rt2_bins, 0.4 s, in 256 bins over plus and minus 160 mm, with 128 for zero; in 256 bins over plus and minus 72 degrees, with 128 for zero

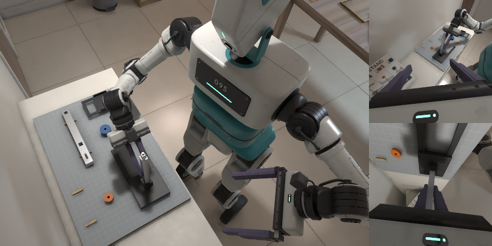R 411 -52 148, 16 69 -71, -97 23 0, 19. L 362 247 379, 37 -64 -67, -84 -54 5, 128. Base. Camera 642 301 1095, -41 -35 -84, -72 70 6

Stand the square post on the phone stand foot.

0 128 128 125 128 128 128 237 128 128 128 128 128 128 0 128 128 128
